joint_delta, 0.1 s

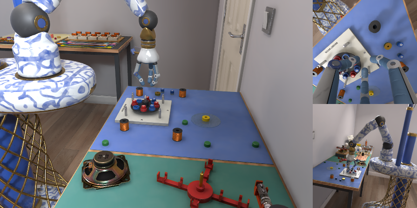R joints -66 43 -41 117 46 38 -30, 404 214 96, 0 -1 -100, 92 40 -1, 29, tips 0 -22 147, 20 11 147, -20 11 147. Torso joints 580. Base. Camera 547 -768 471, -10 90 -44, 99 11 1

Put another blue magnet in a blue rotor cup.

R494564508417525531542499t500500500i500500500m500500500 B500500500
